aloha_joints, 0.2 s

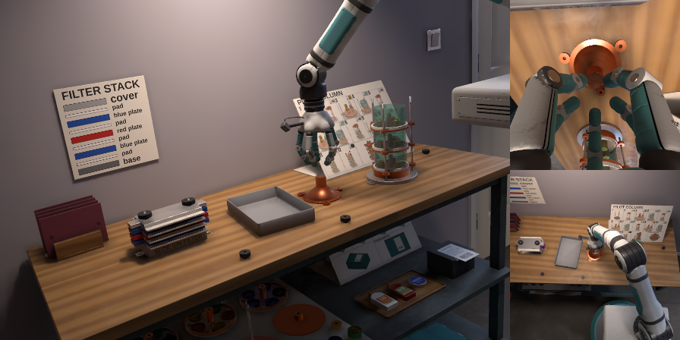R joints -28 48 90 0 41 92, 576 280 119, 0 0 -100, 44 -90 0, 43, tips 0 -30 146, 29 -9 147, 17 24 146, -17 24 147, -29 -9 147. Torso joints 797. Base. Camera -537 1117 515, 84 -47 -28, -51 -85 -12
[-0.495, 0.843, 1.579, 0.000, 0.721, 1.611, 0.27, 0.000, -0.030, 0.146, 0.029, -0.009, 0.147, 0.017, 0.024, 0.146, -0.017, 0.024, 0.147, -0.029, -0.009, 0.147, 0.797, 0.000, 0.000, 0.000]

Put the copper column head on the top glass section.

[-0.495, 0.891, 1.564, 0.000, 0.688, 1.610, 0.28, 0.000, -0.030, 0.146, 0.029, -0.009, 0.146, 0.017, 0.024, 0.146, -0.018, 0.024, 0.146, -0.028, -0.009, 0.146, 0.797, 0.000, 0.000, 0.000]
